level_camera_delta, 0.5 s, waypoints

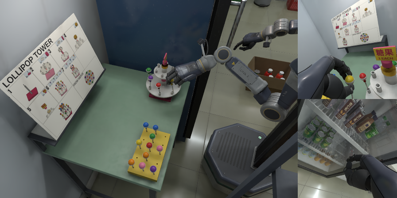R 581 797 1022, 11 98 17, -85 0 53, 0, tips 33 78 95, 29 110 122, 6 40 64, -10 37 59, -22 38 55. L 97 674 652, -46 88 11, 82 38 42, 17, tips 16 -33 123, 24 -65 125, 6 -63 124, -10 -43 56, -22 -42 51. Base. Camera 1652, -1 78 63, 100 1 0

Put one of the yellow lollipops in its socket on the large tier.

Rt500500500i499499500m500500500r500500500l500500500 L513505527524485523485t501488496i499508498m500505499r500500500l501500501 B500500500
